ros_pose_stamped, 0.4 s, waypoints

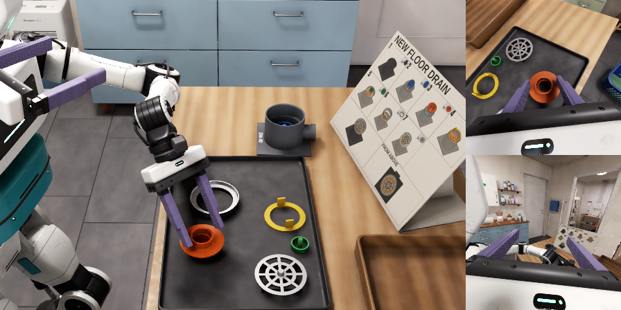R 317 -38 443, 44 90 -7, 89 -44 -7, 128. L 534 -28 69, 46 -35 -82, -61 -80 0, 70. Camera 770 -817 939, -17 76 -63, 98 22 1
right_pose: {position: {x: 0.3174, y: -0.0381, z: 0.4434}, orientation: {x: -0.634, y: -0.364, z: -0.565, w: 0.382}}
right_gripper: {position: 0.1280}
left_pose: {position: {x: 0.5336, y: -0.0281, z: 0.0688}, orientation: {x: 0.903, y: -0.304, z: 0.286, w: 0.098}}
left_gripper: {position: 0.0698}

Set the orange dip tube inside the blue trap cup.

right_pose: {position: {x: 0.3173, y: -0.0380, z: 0.4434}, orientation: {x: -0.634, y: -0.365, z: -0.564, w: 0.383}}
left_pose: {position: {x: 0.5335, y: -0.0284, z: 0.0608}, orientation: {x: 0.903, y: -0.304, z: 0.287, w: 0.098}}
left_gripper: {position: 0.0298}
